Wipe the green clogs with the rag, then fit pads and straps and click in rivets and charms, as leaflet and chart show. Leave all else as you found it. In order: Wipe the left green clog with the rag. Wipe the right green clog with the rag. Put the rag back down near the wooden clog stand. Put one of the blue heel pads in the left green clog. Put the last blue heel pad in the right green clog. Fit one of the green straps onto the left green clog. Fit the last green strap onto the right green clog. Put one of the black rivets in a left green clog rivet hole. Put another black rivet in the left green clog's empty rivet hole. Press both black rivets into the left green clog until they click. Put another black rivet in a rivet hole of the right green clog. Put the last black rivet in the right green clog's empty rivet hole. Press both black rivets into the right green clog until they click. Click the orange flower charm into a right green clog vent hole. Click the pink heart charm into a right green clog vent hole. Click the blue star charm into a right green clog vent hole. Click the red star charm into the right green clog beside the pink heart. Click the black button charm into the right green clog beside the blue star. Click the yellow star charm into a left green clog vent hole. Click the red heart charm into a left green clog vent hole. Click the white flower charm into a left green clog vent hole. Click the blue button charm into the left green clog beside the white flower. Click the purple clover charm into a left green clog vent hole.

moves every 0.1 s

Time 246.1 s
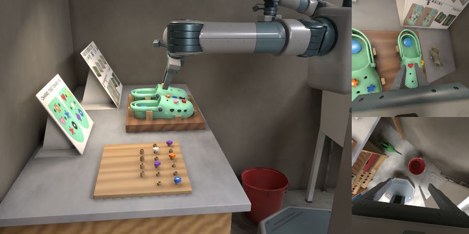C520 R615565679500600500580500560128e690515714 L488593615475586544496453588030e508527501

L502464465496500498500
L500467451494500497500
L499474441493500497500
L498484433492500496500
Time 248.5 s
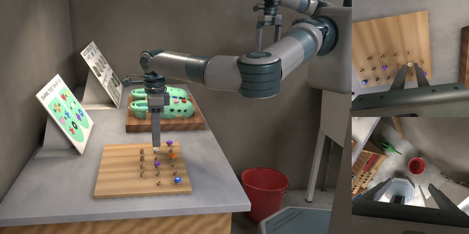C520 R615565678500600500580500560128e691516714 L485613501501600500490500599030e550543447

hold
hold
L500504499500500501500
L499510499
L499514499
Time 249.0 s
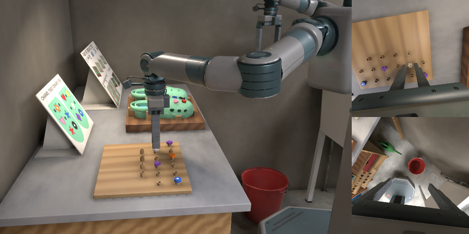C520 R616565678500600500580500560128e691516714 L484615501500600500489500599030e551543447

L500513500
L501508500
hold
hold
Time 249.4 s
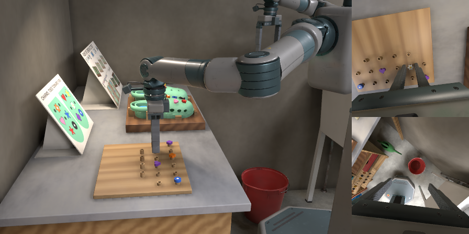C520 R615565678500600500580500560128e691516714 L484618501500600500489500599030e550543447

hold
L501498500500500501470
hold
hold
hold
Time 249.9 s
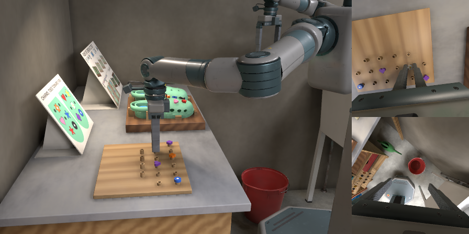C520 R615565678500600500580500560128e691516714 L484618501500600500489500599020e551543447

L501499500
hold
L501498500
L501491501
L502483504e497500502
L503477515e492499505
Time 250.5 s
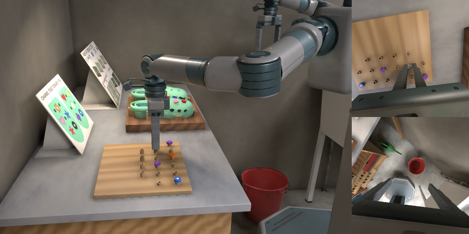C520 R615565678500600500580500560128e691516714 L484615502499600500489500599020e551543447

L504474527499500501500e485497510
L505471541e478496515
L506469551499500502500
L507469556500500502500
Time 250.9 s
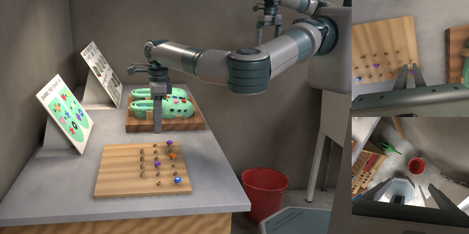C520 R615565679500600500580500560128e691515714 L485606515498600499489501599020e545542451

L507470558500500503500
L507471559501500503500
L507472560500500503500
L507473561500500503500
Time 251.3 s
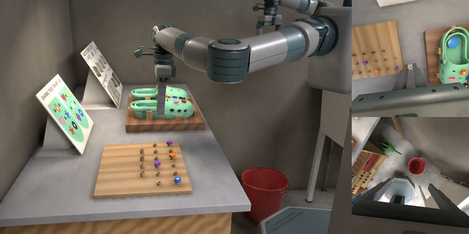C520 R615565678500600500580500560128e690515714 L487596536494600499489501599020e534537460

L507474561500500503500
L507476561500500504500
L507477561501500504500
L508478562501501504500
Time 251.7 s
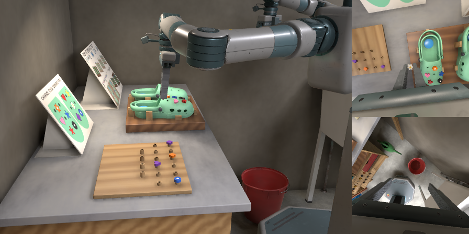C520 R615565679500600500580500560128e690515714 L489588556490599498489501599020e521531474

L508479563501501504500
L508481563500500504500
L507483563500500504500e473480560
L507485564500500504500e476478562
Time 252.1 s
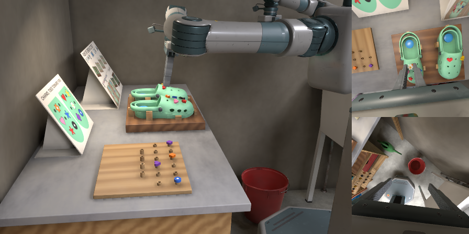C520 R615565679500600500580500560128e690515714 L491583578485599498489500599020e511526493

L507487564500500504500e480477561
L508490565e483480563
L508494565501500503500
L508501565501500503500
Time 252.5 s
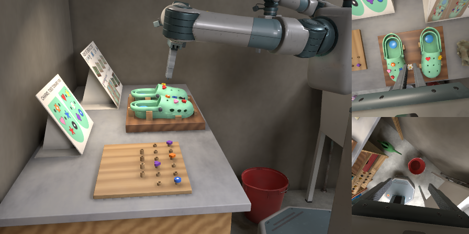C520 R615565679500600500580500560128e690516714 L493580600482598498489500599020e505518514

L507508563500500504500
L507517557
L506523549501500503500
L505525537501501503500
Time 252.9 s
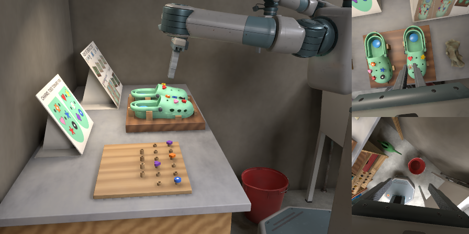C520 R615565679500600500580500560128e690516714 L495586619479598497489501599020e503517534

L504522526
L503514514
hold
hold
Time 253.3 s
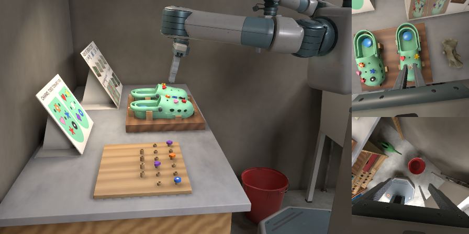C520 R616565679500600500580500560128e690516714 L495591624477597498490500599020e502519541

L501499500
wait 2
L503506500
L504512500
L503515499
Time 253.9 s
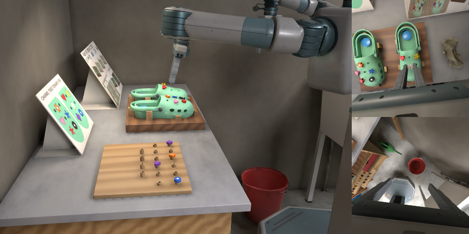C520 R616565679500600500580500560128e690516714 L496593625477597498490500599020e502520541

L501514499
L500511499
L499510499
L499509499
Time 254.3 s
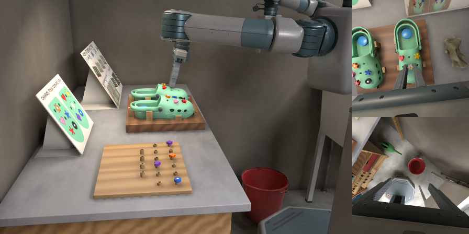C520 R616565679500600500580500560128e690516714 L496597624477597498490500599020e502523541

L499509500
L499509499500500499500
L499509499500500499500
hold
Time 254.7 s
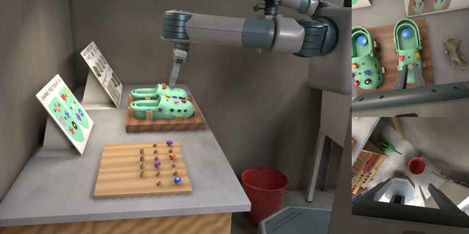C520 R616565678500600500580500560128e690516714 L496598624477597498490499599020e502523541

hold
L500503499
L501498499
L502497500
hold
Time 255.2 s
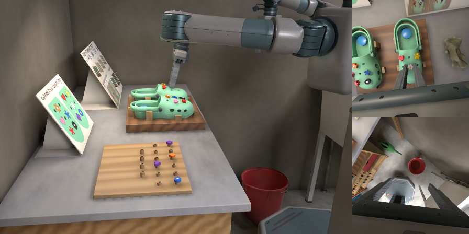C520 R615565679500600500580500560128e690516714 L496598625478597498490500599020e502523541

hold
hold
hold
hold
L502498499500500500510
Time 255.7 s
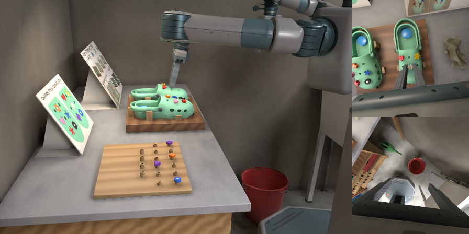C520 R615565679500600500580500560128e690515714 L496597625478597498490499599020e502523541

hold
hold
hold
L501494498e500496500
L503486494e500493496
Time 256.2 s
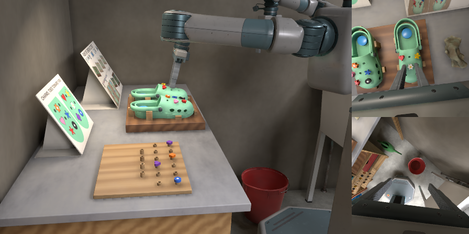C520 R616565679500600500580500560128e690515714 L496597624478597498490499599030e502522541

L504479483e500491484
L505476467500500499500e501491471
L503477452
L503480441500500498500
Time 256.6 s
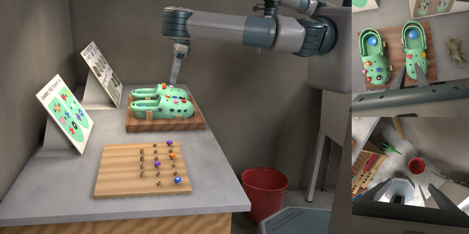C520 R616565679500600500580500560128e690515714 L497590616478598499490499599030e502519532

L503485436500500498500
L503490434500500497500
L503495433
L504498432499500497500
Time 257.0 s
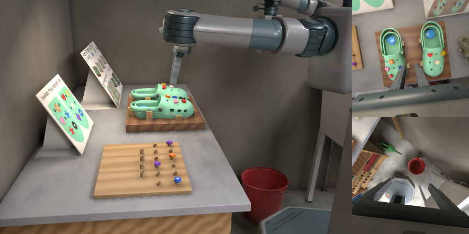C520 R615565678500600500580500560128e690515714 L497586594481598500490499599030e506522509

L504501432499499497500
L504502432499499497500
L504504432500499497500
L504505432500500497500
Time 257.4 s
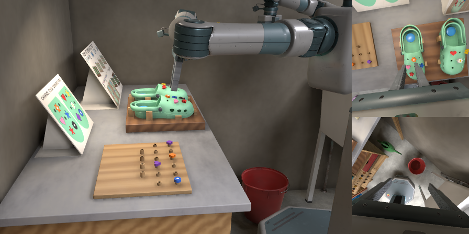C520 R615565678500600500580500560128e691515714 L498587571484599499489499599030e514528486

L504506432500500497500
L503506433499500497500
L503508433499500497500e542521449
L503508433499500497500e543524454
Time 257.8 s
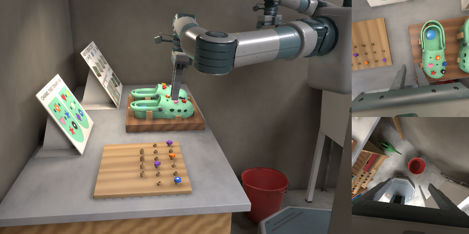C520 R616565678500600500580500560128e691516714 L499589548487599500490499599030e528534466

L504510433500500497500e547526456
L504510433500500497500
L504511433499499497500
L504512433499499497500e548504466
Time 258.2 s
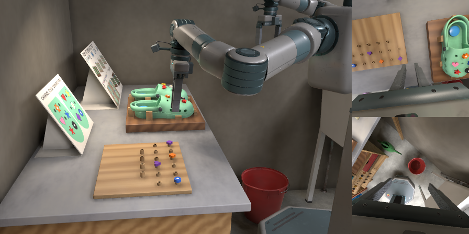C520 R615565678500600500580500560128e691515714 L500593525491600500490499599030e545543451

L504512434499500497500
L504512434
L504512434500500498500
L503514434500499498500e543506480
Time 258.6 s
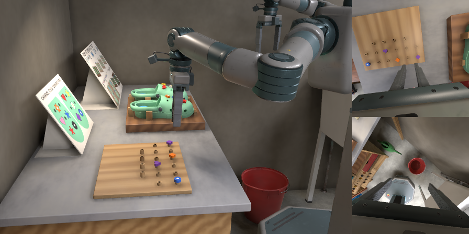C520 R616565678500600500580500560128e691516714 L501598503494600500490499599030e562543441

L503514434500499497500e540507483
L503516434e536508487
L504516434499500498500e533505489
L504518434499500498500e529503491
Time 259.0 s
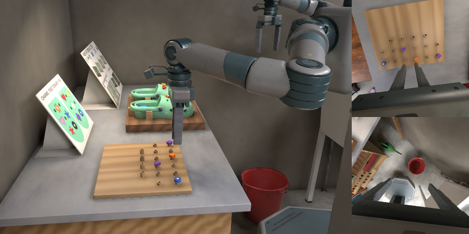C520 R615565678500600500580500560128e690516714 L501603480498600501489499599030e575546436

L504518436e527502492
L504519440499500499500e522502494
L503518449499500499500e516502496
L502515459e510503498
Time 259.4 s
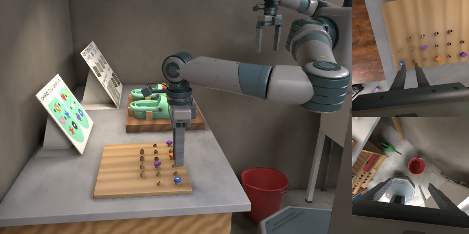C520 R616565678500600500580500560128e690516714 L502610460500600501489499599030e584547433

L502510472
L502505485
hold
hold
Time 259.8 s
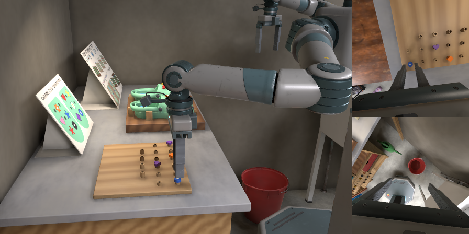C520 R615565678500600500580500560128e690516714 L503613453500600500489500599030e585547433

L501499500500500500500
hold
hold
L500504500
L499510500
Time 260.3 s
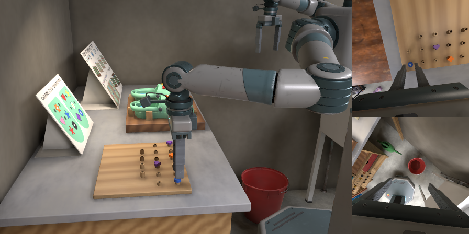C520 R616565678500600500580500560128e690516714 L503614453500600500489500599030e585547433

L499513500
L500513500
L500508500
hold
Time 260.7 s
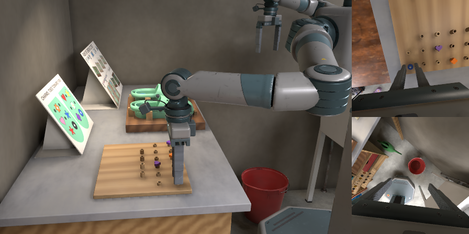C520 R615565678500600500580500560128e690516714 L502618453500600500489500599030e585548433

hold
hold
L502499500500500500470
hold
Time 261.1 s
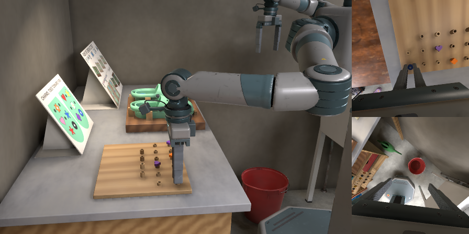C520 R615565678500600500580500560128e690516714 L502618453500600500489500599019e585548433

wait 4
L501498500
L501491501e500500500
L501484505e498498500
L501479518e494497501
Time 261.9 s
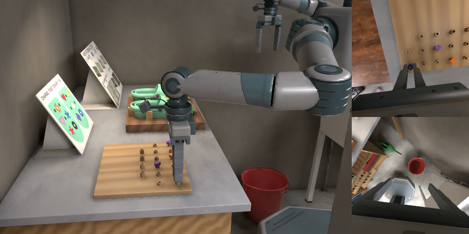C520 R615565678500600500580500560128e690516714 L502616453500600500489500599018e585548433

L501478532499500501500e490496502
L501478547e485494503
L501478556498500501500e478493505
L502478562e473494507
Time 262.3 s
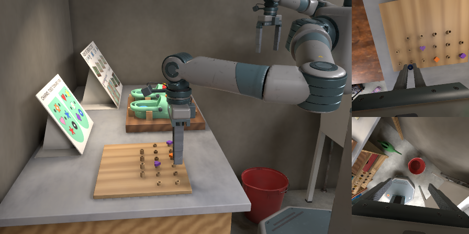C520 R616565678500600500580500560128e690516714 L502609467499600498489502599018e581546434

L502479564499500501500e469494509
L502480564499500501500
L502481564498500502500e459479514
L502482565e457478516
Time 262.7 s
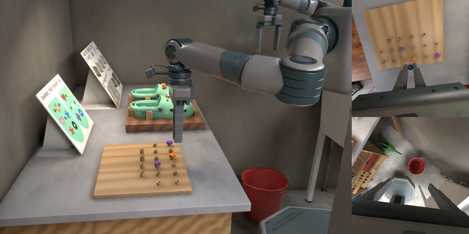C520 R615565678500600500580500560128e690516714 L502602488497600496489504599018e569543437

L502483565498501501500e452480521
L502483565498501501500e450487525
L502484565498501501500e446491532
L502485565498500502500e447492534
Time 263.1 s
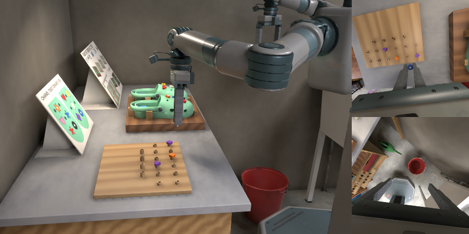C520 R615565679500600500580500560128e690516714 L502597510496600492490507599018e552537445

L502485566498500502500e445492540
L502486565498500502500
L502486566498500502500
L502487566498500502500
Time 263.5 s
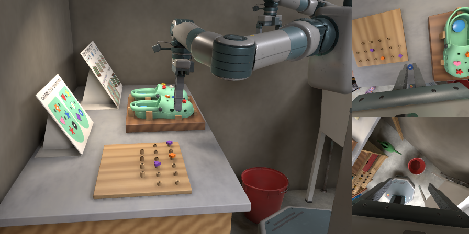C520 R615565679500600500580500560128e690515714 L502592533494599489489510599018e534534460

L502487566497500502500
L502488566
L502489566498501501500
L503489566498501502500
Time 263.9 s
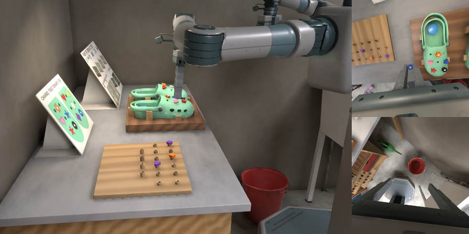C520 R615565679500600500580500560128e690515714 L502589555492599486489513599018e517530480

L502490566497500502500e466486571
L502491566497500502500e470487573
L502492566498500502500e476485573
L503493566498500502500e480490573
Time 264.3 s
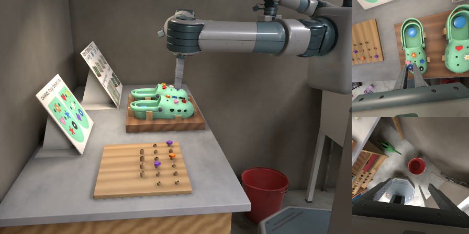C520 R615565679500600500580500560128e690515714 L502586578490598482489517598018e506525505

L502495566498500502500e485491574
L502496567498500502500e489493573
L502500567498501502500e494493574
L502502567
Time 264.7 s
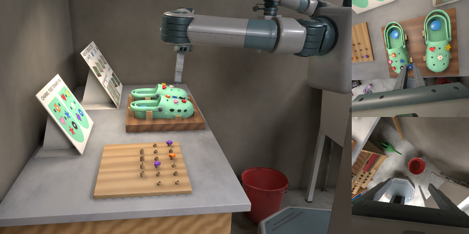C520 R615565679500600500580500560128e690515714 L502585601489597479489520597018e502522530

L502506566499501502500
L502511562499500502500
L502515556499500502500
L502515545
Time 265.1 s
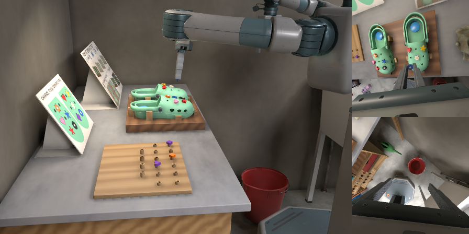C520 R616565679500600500580500560128e690515714 L503588622487596477488522597018e503522553

L501513534
L501508519
L501504508
hold
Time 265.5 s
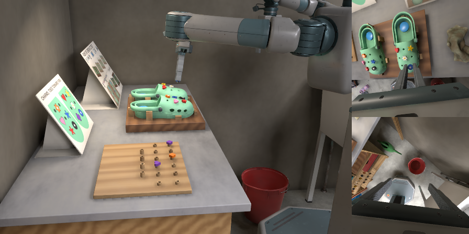C520 R616565679500600500580500560128e690515714 L503592631487596477488522597018e505524562

hold
hold
hold
L502506499499500501500
L502513498
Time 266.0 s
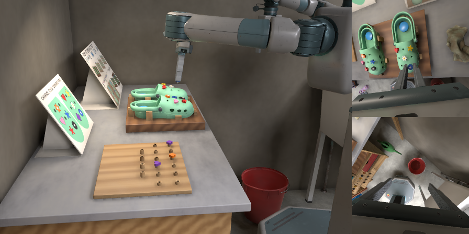C520 R616565679500600500580500560128e690515714 L503592631486596477489521597018e505524562

L502516497
L501515496
L500512496
L500511496
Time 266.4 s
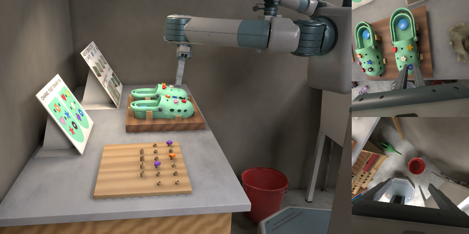C520 R616565679500600500580500560128e690515714 L503598630486596476488522597018e505527561

L499509497
L499508497
L499508497
hold
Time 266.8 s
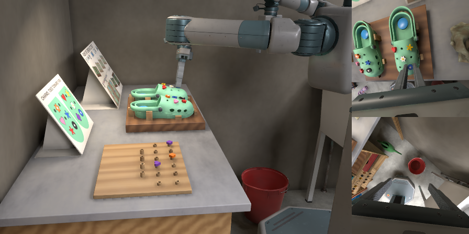C520 R616565679500600500580500560128e690515714 L503599630485596477489522597018e504528561

hold
L500503499
L501498500
L501497500
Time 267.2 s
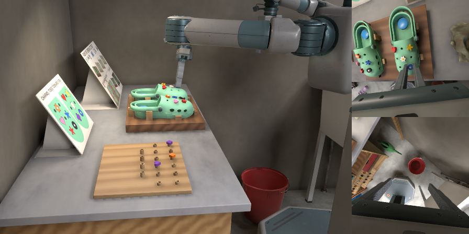C520 R616565679500600500580500560128e690516714 L503599630486596476488522597018e504528561

hold
hold
hold
hold
L501498499500500501512
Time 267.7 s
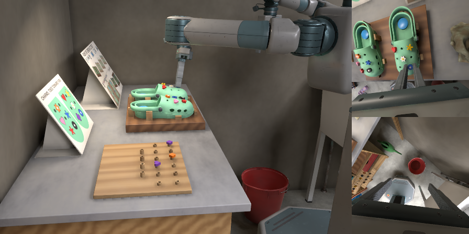C520 R616565679500600500580500560128e690515714 L503599630486596477489522597019e504528561

hold
hold
L501499500500500500500
L501497500
L502490498
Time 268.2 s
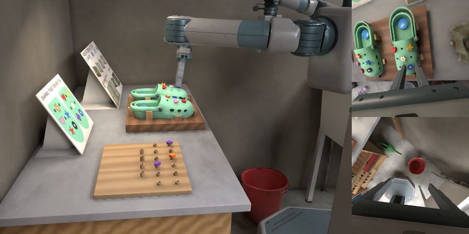C520 R616565679500600500580500560128e690515714 L503599630485596477488522597030e504528561

L502480493
L501472480501500499500
L500469465502500499500
L498470450502500499500e493488448
